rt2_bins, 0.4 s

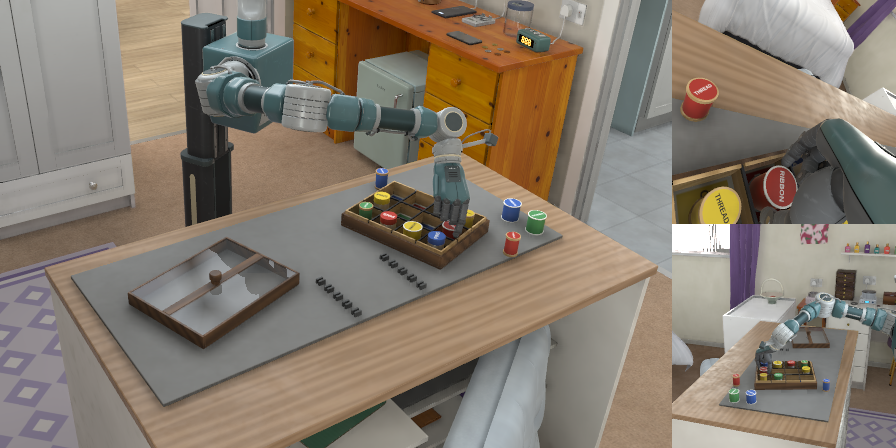R 688 -163 1006, 0 -1 -100, 54 -84 0, 30, tips 15 16 124, 15 78 125, 6 43 74, -10 40 66, -21 39 59. Base. Camera 1087 -1645 1913, -36 78 -52, 90 44 4

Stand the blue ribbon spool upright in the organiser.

0 128 128 139 128 128 128 164 128 126 128 128 131 128 128 128 128 128 128 128 128 128 128 128 128 128
